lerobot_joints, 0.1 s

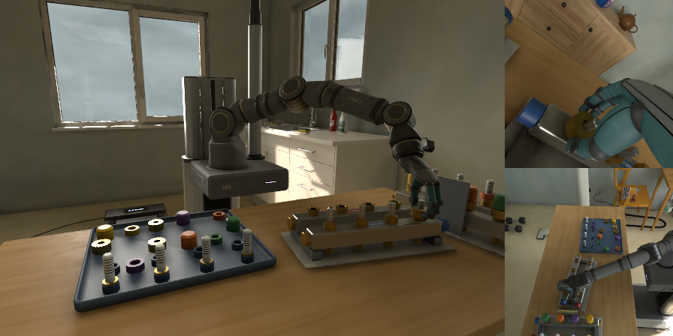R joints -45 64 -37 51 4 47 53, 639 242 84, 0 0 -100, 94 -35 0, 33, tips 12 16 104, 22 61 105, 6 63 105. Torso joints 573. Base. Camera 1050 -328 307, -90 39 -21, 39 92 0
{"j1.pos": -45.4, "j2.pos": 64.2, "j3.pos": -36.9, "j4.pos": 50.8, "j5.pos": 4.3, "j6.pos": 46.8, "j7.pos": 52.8, "grip.pos": 41, "thumb_x.pos": 12.1, "thumb_y.pos": 16.0, "thumb_z.pos": 104.4, "index_x.pos": 21.6, "index_y.pos": 61.0, "index_z.pos": 105.4, "middle_x.pos": 5.7, "middle_y.pos": 62.6, "middle_z.pos": 105.4, "t1.pos": 572.7, "forward.pos": 0.0, "left.pos": 0.0, "turn_left.pos": 0.0}

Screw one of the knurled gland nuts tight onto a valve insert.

{"j1.pos": -36.4, "j2.pos": 54.6, "j3.pos": -21.2, "j4.pos": 62.5, "j5.pos": 5.4, "j6.pos": 30.8, "j7.pos": 21.0, "grip.pos": 51, "thumb_x.pos": 12.1, "thumb_y.pos": 11.0, "thumb_z.pos": 104.4, "index_x.pos": 20.6, "index_y.pos": 67.0, "index_z.pos": 105.4, "middle_x.pos": 5.7, "middle_y.pos": 68.6, "middle_z.pos": 105.4, "t1.pos": 572.7, "forward.pos": -0.1, "left.pos": -0.1, "turn_left.pos": 0.0}
